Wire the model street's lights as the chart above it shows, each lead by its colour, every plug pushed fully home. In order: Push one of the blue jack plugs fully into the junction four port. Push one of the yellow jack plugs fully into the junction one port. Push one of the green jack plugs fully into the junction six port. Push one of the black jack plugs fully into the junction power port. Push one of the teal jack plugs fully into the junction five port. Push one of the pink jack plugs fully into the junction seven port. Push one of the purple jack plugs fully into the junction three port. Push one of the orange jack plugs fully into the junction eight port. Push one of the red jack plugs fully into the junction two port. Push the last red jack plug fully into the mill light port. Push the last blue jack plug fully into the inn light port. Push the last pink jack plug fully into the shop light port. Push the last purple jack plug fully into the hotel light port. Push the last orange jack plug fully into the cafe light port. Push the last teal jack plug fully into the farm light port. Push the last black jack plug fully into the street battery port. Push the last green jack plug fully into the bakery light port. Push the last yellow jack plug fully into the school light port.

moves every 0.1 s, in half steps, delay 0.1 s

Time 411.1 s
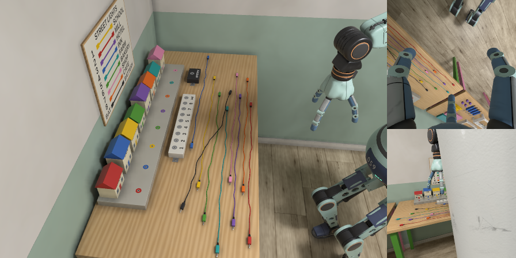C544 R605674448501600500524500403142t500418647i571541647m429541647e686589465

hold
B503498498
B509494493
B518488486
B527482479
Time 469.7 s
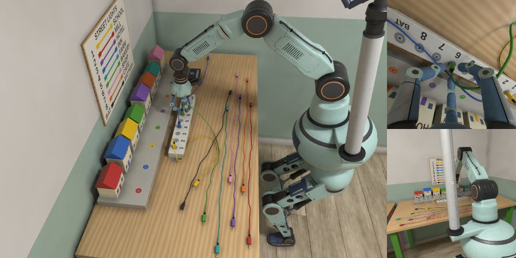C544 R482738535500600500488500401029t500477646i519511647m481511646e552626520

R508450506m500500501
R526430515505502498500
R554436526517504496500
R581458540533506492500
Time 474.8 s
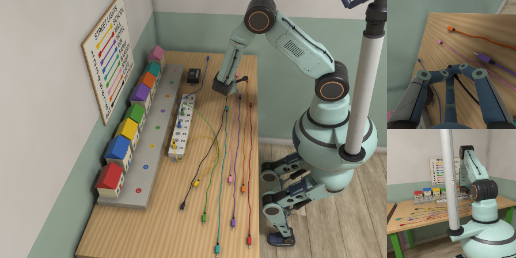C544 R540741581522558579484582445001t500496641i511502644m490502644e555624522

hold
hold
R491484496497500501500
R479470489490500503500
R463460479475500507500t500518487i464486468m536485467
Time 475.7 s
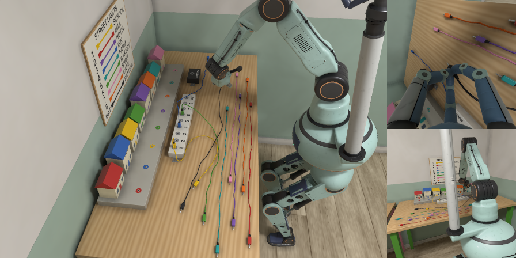C544 R530731574517578561478563426001t500496641i511503644m490502644e566611520

R456470482456500512500t500517487m537486467
R457474484456500512500
R455476488455500514500
R452478491453502513500
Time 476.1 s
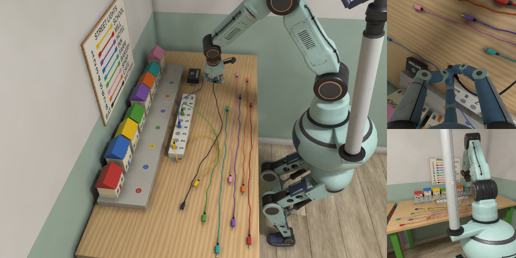C544 R520725569510594533473534410001t500497641i511503644m490502644e572607523

R448480494451502514500
R442484500450500516500
R438490505450500516500t500516489i463486467m537486466
R435496512448500516500
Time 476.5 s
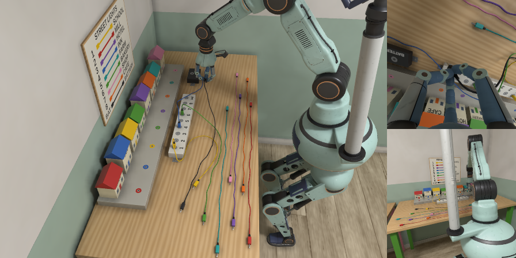C544 R508720566499600498471498404000t500497641i511503644m490502644e571610530

R433506516448500516500
R437528517451500514500
R444550516455500514500
R463558511470500509500
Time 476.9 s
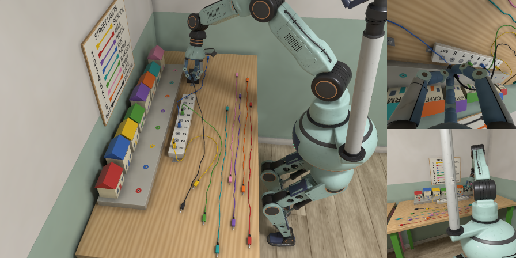C544 R493721568488592462473460412000t500497641i511503644m490502644e562626544

R486554503488500504500t500515490i462486466m538486465
R495538496
R492524493
R493514495499502502500
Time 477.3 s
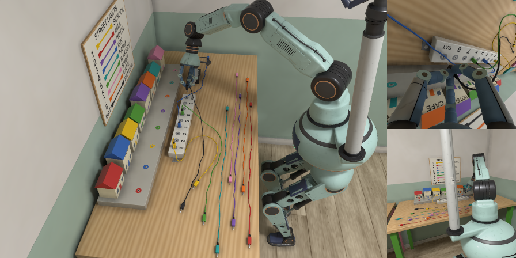C544 R487732569485585450475448418001t500497641i511503644m490502644e557639551

R497508497
hold
hold
Rt500514491i462486465m539486464
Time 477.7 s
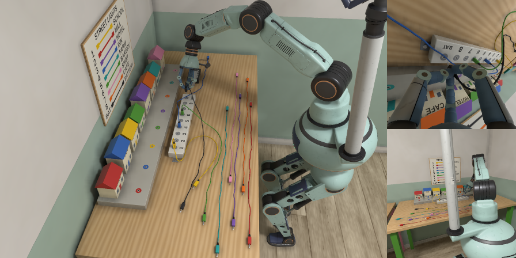C544 R486734568484585450475447419001t500497641i511503644m490502644e556640551

hold
R501500498
R506506490498500499500
R512512481497500501500
R509516484
R505518493t500513491i461486464
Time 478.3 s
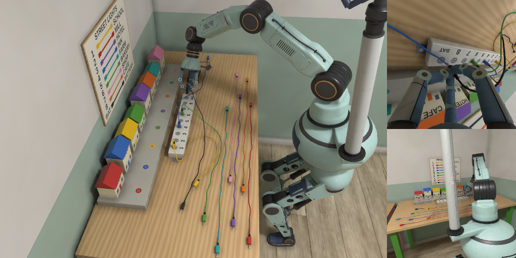C544 R488735565483584449475446419001t500497641i511503644m490502644e557638551

R501516498
R499512502
R494506508
R489502517
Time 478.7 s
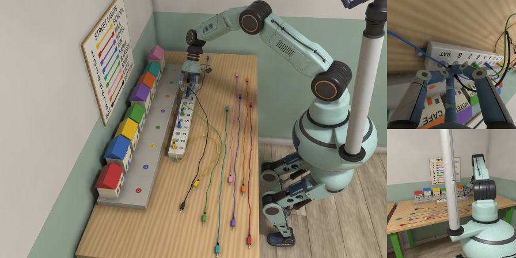C544 R488739565483584449475446419001t500496641i511503644m490502644e556639551

R485500522
R483500521t500512492i461487463m539487463
R483500519
R483500519
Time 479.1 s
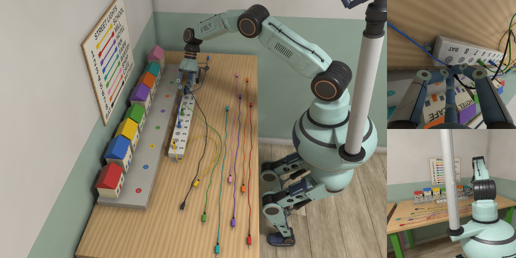C544 R484739569484584449475446419001t500496641i511503644m490502644e555644553

R483500521
R483502521
R485500522
R486498518
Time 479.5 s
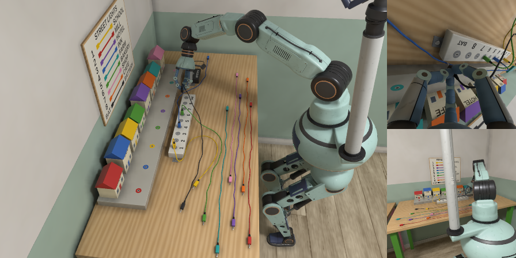C544 R481739574484584449475446419001t500496641i511503644m490502644e553651556

R492494510
R501488498t500511493
R512478487
R521474476
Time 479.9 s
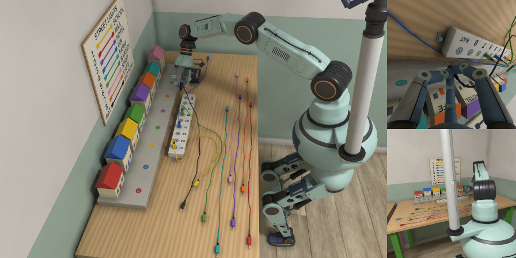C544 R480737575483584449475446419001t500496641i511503644m490502644e553653557

R529484466
R530496463500500500500
R521500476
R509498493
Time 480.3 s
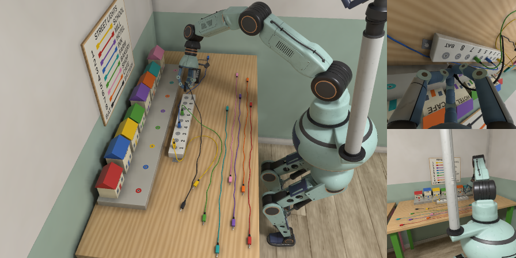C544 R485734568483584449475446419001t500496641i511503644m490502644e556641552

Rt500510494i460487463m540487462
hold
hold
R504506502501500498500i461488464m540488463
R506514502502500496500
